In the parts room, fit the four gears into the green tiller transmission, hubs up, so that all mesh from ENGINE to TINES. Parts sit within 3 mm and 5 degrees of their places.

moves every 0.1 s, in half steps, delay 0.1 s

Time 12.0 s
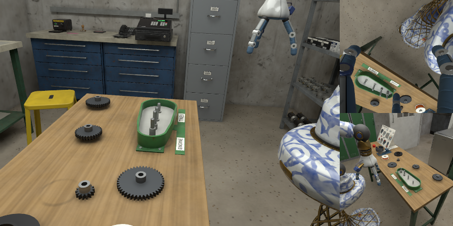C524 R578528453500600501510501401142t500418647i571541647m429541647e645455406

hold
B502497500
B508489500
B516479500
B524468500
B529460500
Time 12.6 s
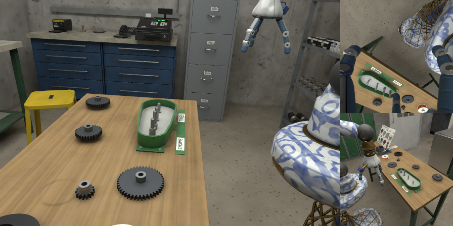C524 R573528459499600501510501401142t500418647i571541647m429541647e641455410

B533454500
B537450500
B538449501
B537451501
B533455500
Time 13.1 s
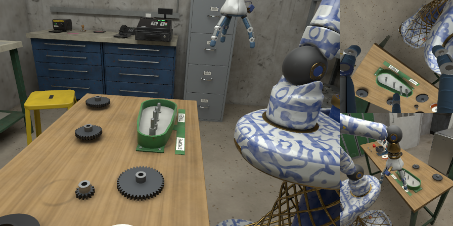C524 R549528485500600500511500401142t500418647i571541647m429541647e616455438

B529460500
B523468500
B516478500
B509488500
hold
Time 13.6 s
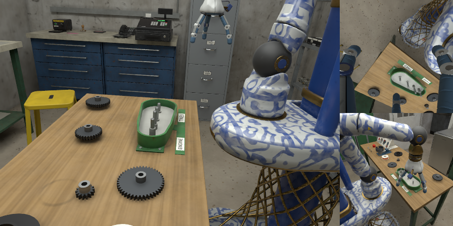C524 R537528499500600500511500401142t500418647i571541647m429541647e604455451

hold
hold
hold
hold
hold
R492506475500504500500t500503500i497499500m503499500
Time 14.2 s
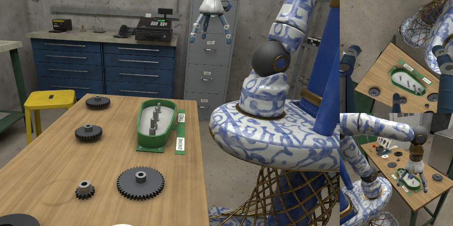C524 R537528499500600501511501401142t500418647i571541647m429541647e604455452

R480512447500506500500t500509500i493496500m507496500
R472518423500510500500t500512500i490494500m510494500
R467522409500512500500t500510500i491494500m509494500
R463524404500512500500t500507500i491495500m509495500
R462524400498512500500t500506500i491495500m509495500
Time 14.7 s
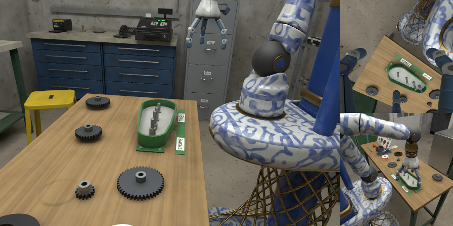C524 R532531484500600501504501400123t500430647i560535647m440535647e605455450

R462524400498514500500t500505500i491495500m509495500
R465524402498514500500t500506500i491495500m509495500
R465524402498512500500t500507500i491495500m509495500
R462524400498512500500t500508500i491495500m509495500
R462522400496514501500t500508500i490494500m510494500
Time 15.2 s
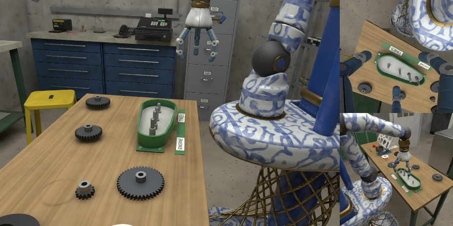C524 R521539454500600502491502400093t500441647i546527647m454526647e598453447

R462522400497514503500t500508500i490494500m510494500
R463524402499512502500t500508500i490494500m510494500
R462524400498512500500t500508500i489494500m511494500
R460524401498514500500t500511500i490494500m510494500
R460524401498514500500t500512499i495497499m505497499
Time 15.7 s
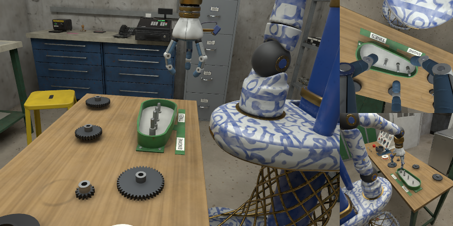C524 R511545428500600502479502402062t500454647i531518647m469518647e583450442

R462524400498512500500t500513499i496498499m504498499
R462524398497512503500t500503499i495497498m505497498
R460522401497514503500t500509497i484491494m516491494
R460524399498514500500t500503501i500500501m500500501
R460524401498512500500t500502501i504502502m496502502
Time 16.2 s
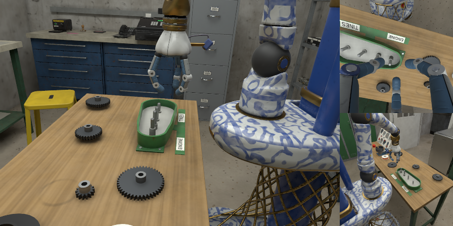C524 R502552401500600501467501406032t500469645i518511644m482511644e564452431

R460524399499512502500t500499501i504502502m496502502
R462524400499512502500t500501500i503502501m497502501
R462526398499514502500t500502500
R463538404499514502500
R467552418498512500500
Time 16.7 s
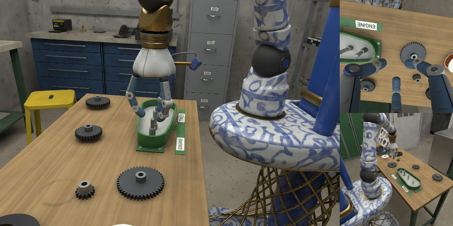C524 R493558376500600501457501410041t500470646i524514647m476514647e550457420

R475570444498512500500
R483580467499512502500
R493572487499508502500
R497552497499506502500
R500528500e497508488
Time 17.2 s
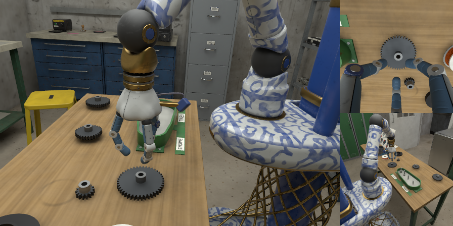C524 R488576363501600501447501415041t500471646i525515647m475514647e538467407

R500508500e502502493
Re504498499
hold
R500502500t500502500i498498500m503498500
R501518498t500504500i496497500m504497500
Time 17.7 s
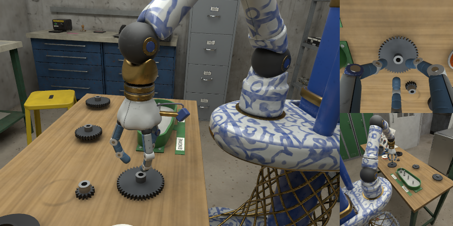C524 R488579363500600501446500416041t500471646i525515647m475514647e538468406

R502534493t500504500i496497500m505497500
R500542494t500504500i495497500m505497500
R501540498t500504500i495498500m505497500
R500528500498500500500t500504500i495498500m505497500
R500514500t500504500i495497500m505497500
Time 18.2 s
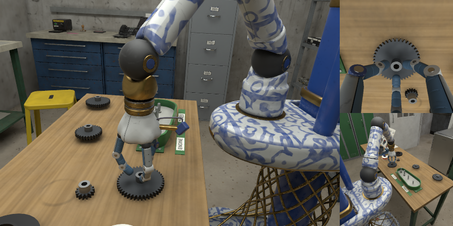C524 R488588362500600501446501416028t500477646i519511647m482510647e535472403

R500506500t500504500i495497500m505497500
Rt500504501i500499500m505497500
Rt500501500i498498499m501499499
Rt500508496i488493494m510494494
Rt500515492i480488488m518490488
Rt500516492i479488487m519490488
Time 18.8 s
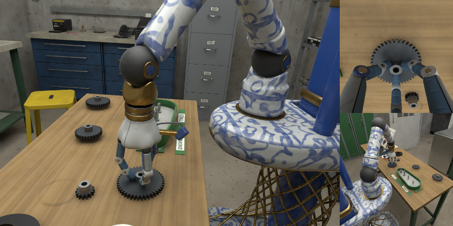C524 R488590362500600500446500416019t500481647i515509647m487507647e534473402

Rm518490489
Ri481488488
hold
hold
hold
R500496502
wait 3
R500492500
R502484500
R502464500t500516492i480486487m518490489
R500442502t500518490i478485485m521489486
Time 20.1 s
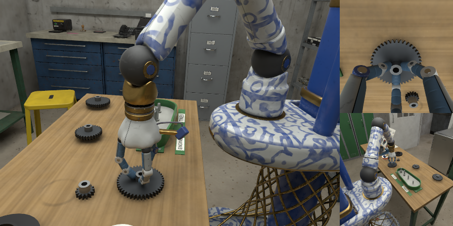C524 R488588362500600500446500416017t500482646i514509647m488507646e535471403

R501412512t500520489i476483483m523487484
R501400529t500521488i474483481m524487483
R504414557
R507440583
R507466599
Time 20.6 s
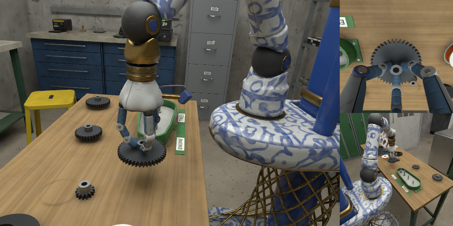C524 R489568370499600500446499416016t500482646i515509647m488507646e545461415

R506486606
R505496608
R506498606501500498500
R507496608
R508496605
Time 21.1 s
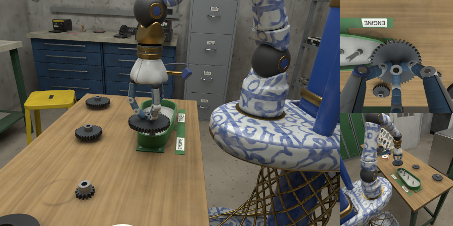C524 R490566399500600499446499416016t500482646i514509647m488507646e552455427

R509496607
R506494606
R506494606
R506496606
R507496608
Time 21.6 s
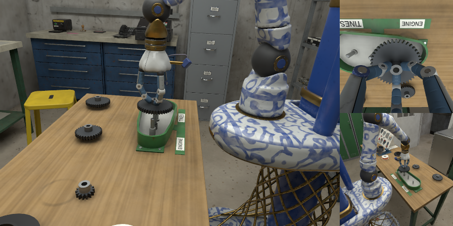C524 R491566425500600500446500416016t500482646i514509647m488507646e556453434

R506498606
R506502597500500500500
R506510587i475482481m523486484
R504520563
R503526536
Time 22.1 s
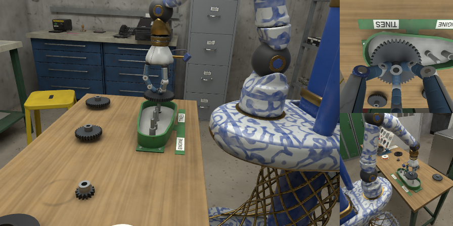C524 R493567452500600499446499416016t500482646i515509647m488507646e555453440

R500516515
hold
hold
hold
hold
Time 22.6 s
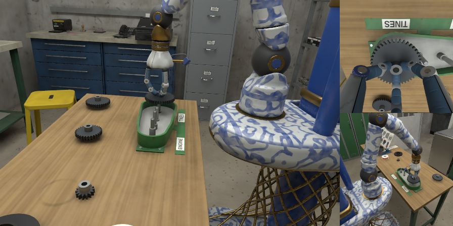C524 R493572457500600500446500416016t500482646i515509647m489507646e552455441

R498502500500500498500
R496510501497500497500
R496514501
R498512500
R500510500
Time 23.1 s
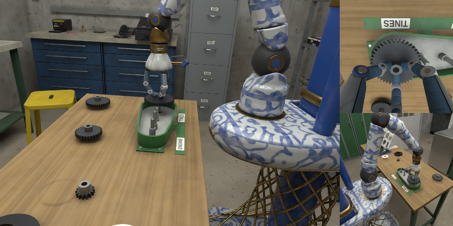C524 R492575457501600498446499416016t500482646i515509647m489507646e548456442

R500512500
R500514500
R502518500
R502520500t501521488i474482481m522487485
R500518500
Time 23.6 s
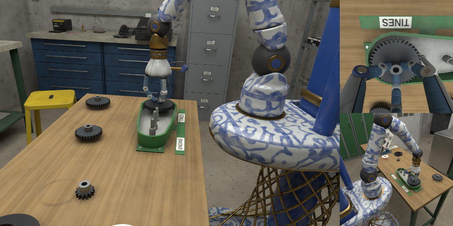C524 R492579457501600498446499416016t500482646i515508647m489507646e545457442

R500516500
R502514500
hold
hold
R500500500
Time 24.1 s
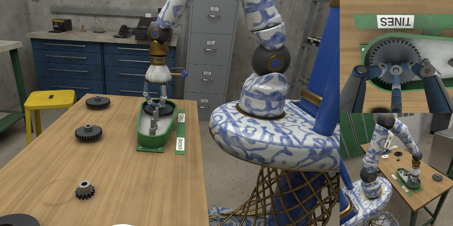C524 R492584457501600498446499416016t500482646i515508647m489507646e542459443

hold
R500502500t501516492i480486487m517490489
Rt500506498i493495497m506496497
R500498500t500499500i501500500m499500500
Rt500499500i501501500m499501500
R500498500t500499500i501501500m499501500
R500484500500498500500t500498499i501501499m498501499
R498466500500494500500t500495500i505503500m494503500
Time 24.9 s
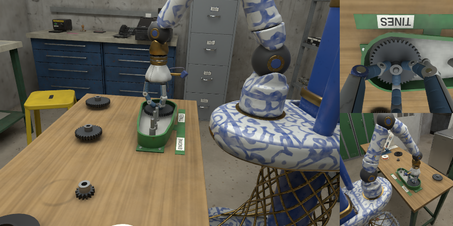C524 R492584457501600498446499416021t500479646i517510647m487508646e542459443

R486440503500490500500t500490500i508505499m489506500
R468426510500488500500t500493501i507504500
R437440520500486500500t500497500
R410464527502484500500e449522501
R394486531502484500500
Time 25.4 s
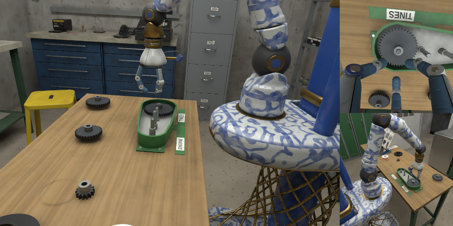C524 R485569459501600499454499411041t500471647i524514647m476514646e546457443

R390496530500484502500
R391500532500484502500
R389502535500484502500
R389502533500482502500
R391504532501482504500
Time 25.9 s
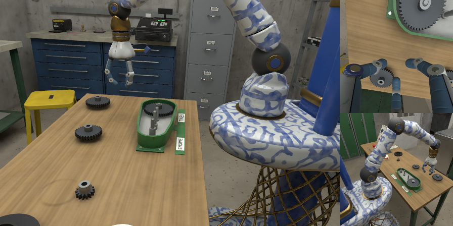C524 R456567467502600499468500405041t500471646i525515647m475514646e525469446

R400516530501484504500
R414530526501488504500
R442540517500490502500
R471542509500492502500
R491528504
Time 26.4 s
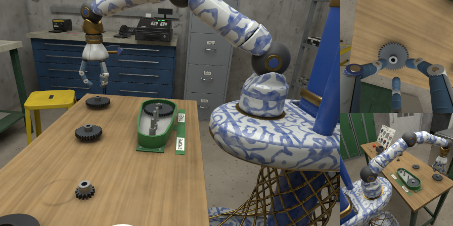C524 R432573474501600500481500402041t500471646i525515647m475514646e508491453

R498510500
hold
hold
R499518502t500502500i498498500m502499500
R497534505t500504500i496497500m503498500
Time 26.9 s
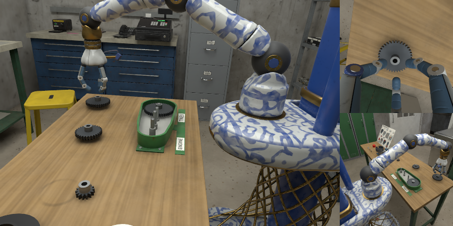C524 R431576474500600500483500401041t500471646i525515647m475514646e507493454

R497542503t500504500i496497500m503498500
R499540502t500504500i495498500m503498500
R500528500t500504500i495498500m503498500
R502516500t500504500i495498500m503498500
Rt500504500i495497500m504498500
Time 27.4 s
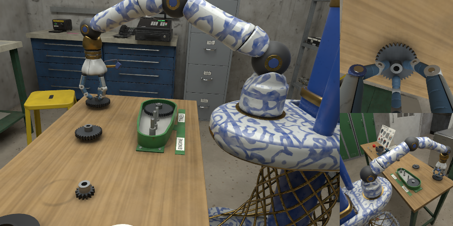C524 R431586475500600500483500401029t500478646i518511647m480511646e505497454

Rt500504501i496497500
Rt500504500m504498500
Rt500499500i500500499
Rm504498500
Rm504498500
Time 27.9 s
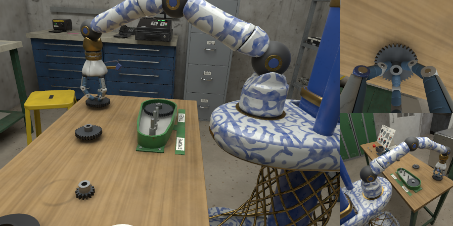C524 R431586475500600500483500401022t500480647i516510647m485509646e505497454

hold
Rt500502499i499499499m501500499
Rt500507497i492495496m507496496
Rt500510496i488493494m511494494
Rt500511496i487492493m513493493
Rt500512495i485491492m514492492
Rt500513494i484490491m515491491
R500494500
R500486500m516491490
R500466500t500514493i483489489m517490489
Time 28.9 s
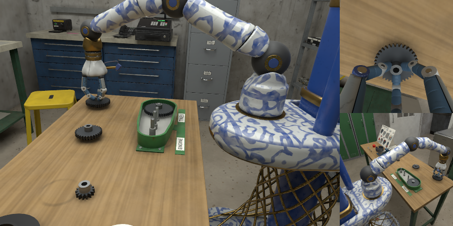C524 R431586475500600500483500401017t500482646i515509646m488507646e505497454

R502442500t500516492i480488488m519489488
R511416495t500518491i478486486m521488486
R524404488
R547416474
R566438460e559418464
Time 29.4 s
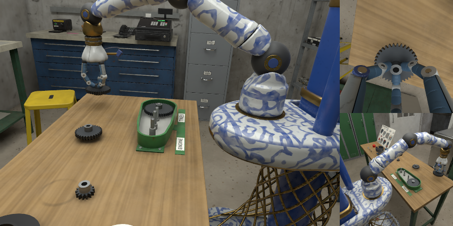C524 R434569473500600500483500401016t500482646i514509646m488507645e512484452

R582464450
R590484448
R592494448
R590496448
R589498446
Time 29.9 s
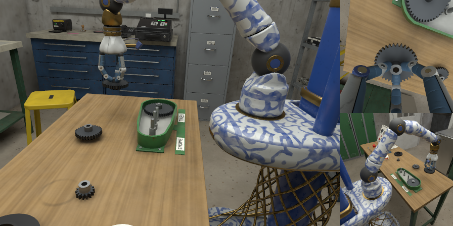C524 R454563462499600500483500401016t500482646i514509646m488507645e528468444

R589498446
R591496446
R591496446
R585502452
R573508456
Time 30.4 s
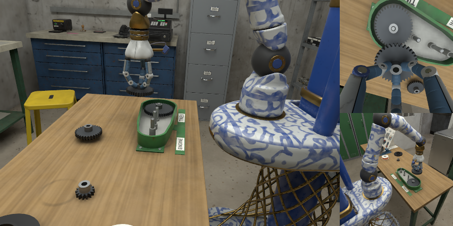C524 R478563447499600500483500401016t500482646i514509646m488507645e547456439

R554516468
R536520480
R516514492
R505502497
hold
